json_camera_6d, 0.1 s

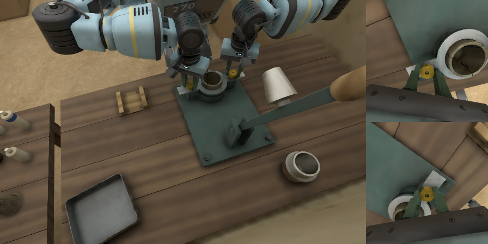R 25 -131 672, 5 49 87, -91 -35 24, 27. L 182 -180 690, 3 47 88, -97 -19 14, 29. Base. Camera 602, -4 -48 -88
{"right": {"position": [0.025, -0.131, 0.672], "rotation": [-0.420, 0.803, -0.423, -0.906, -0.347, 0.243], "gripper": 0.027}, "left": {"position": [0.182, -0.180, 0.690], "rotation": [-0.236, 0.861, -0.450, -0.971, -0.193, 0.141], "gripper": 0.029}, "base": [0.000, 0.000, 0.000]}

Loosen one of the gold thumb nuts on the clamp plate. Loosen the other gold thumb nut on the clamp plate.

{"right": {"position": [0.024, -0.132, 0.673], "rotation": [0.037, 0.870, -0.492, -0.998, 0.054, 0.022], "gripper": 0.000}, "left": {"position": [0.182, -0.180, 0.690], "rotation": [0.222, 0.856, -0.467, -0.975, 0.210, -0.078], "gripper": 0.000}, "base": [0.000, 0.000, 0.000]}
